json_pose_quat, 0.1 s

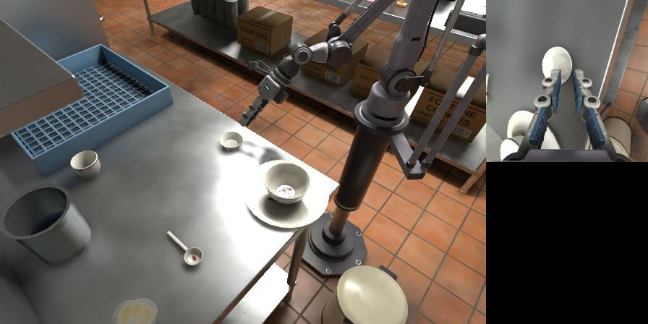R 438 58 67, 62 20 -76, -45 -70 -55, 17. Camera 459 767 655, -1 -67 -74, -100 3 -2
{"arm": {"position": [0.438, 0.058, 0.067], "rotation": [0.212, -0.881, 0.321, -0.276], "gripper": 0.017}}

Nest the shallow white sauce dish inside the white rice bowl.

{"arm": {"position": [0.439, 0.058, 0.066], "rotation": [0.209, -0.880, 0.324, -0.276]}}
